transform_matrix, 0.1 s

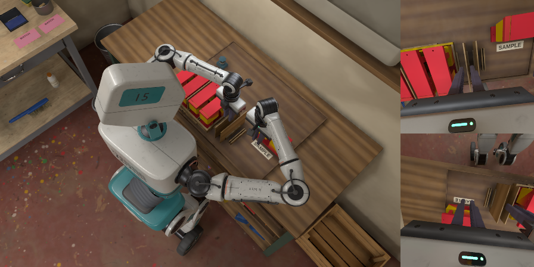R 372 -266 177, 0 0 -100, 14 99 0, 16. L 406 -93 129, 0 0 -100, -14 -99 0, 20. Base. Camera -222 -484 1458, 33 29 -90, 64 -77 -2
right matrix: -0.990 0.141 0.000 0.372 0.141 0.990 -0.002 -0.266 0.000 -0.002 -1.000 0.177; gripper: 0.016
left matrix: 0.990 -0.138 0.001 0.406 -0.138 -0.990 0.003 -0.093 0.000 -0.003 -1.000 0.129; gripper: 0.020
base: 0.000 0.000 0.000

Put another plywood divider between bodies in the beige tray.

left matrix: 0.990 -0.138 0.000 0.406 -0.138 -0.990 0.002 -0.093 0.000 -0.002 -1.000 0.129; gripper: 0.000
